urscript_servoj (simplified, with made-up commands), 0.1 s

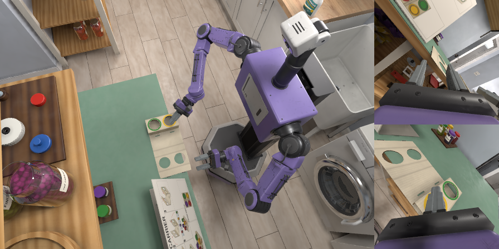R joints 36 61 106 129 -17 50 11, 482 -113 864, 77 39 -50, 64 -47 61, 0. L joints 45 38 59 107 -100 123 126, 406 136 787, 100 0 2, -1 -70 72, 50. Torso joints 753. Base. Camera 574 371 2039, -13 -35 -93, -96 29 3
right: servoj([0.6287, 1.0711, 1.8548, 2.2498, -0.3033, 0.8732, 0.1986])
right: rq_move(255)
left: servoj([0.7934, 0.6559, 1.0306, 1.8724, -1.7521, 2.1523, 2.1915])
left: rq_move(120)
set_torso([0.753])
set_base([0.000, 0.000, 0.0000])

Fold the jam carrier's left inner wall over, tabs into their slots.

right: servoj([0.6980, 1.0500, 1.9213, 2.1789, 0.1058, 0.8225, 0.3243])
left: servoj([0.7939, 0.6495, 1.0317, 1.8590, -1.7428, 2.1498, 2.2001])
set_base([0.000, 0.000, -0.0005])
